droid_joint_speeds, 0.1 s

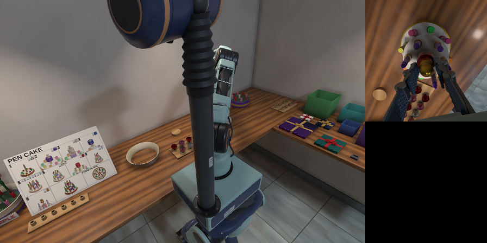R joints 57 54 26 54 -23 76 14, 485 -469 227, -1 -2 -100, -76 -65 2, 36. Torso joints 376. Base. Camera -355 355 773, 72 -44 -53, -57 -81 -11

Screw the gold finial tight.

[0.30, 0.09, 0.63, 0.08, -0.51, 0.03, -1.73, 0.74, 0.003, 0.000, 0.000, 0.00]
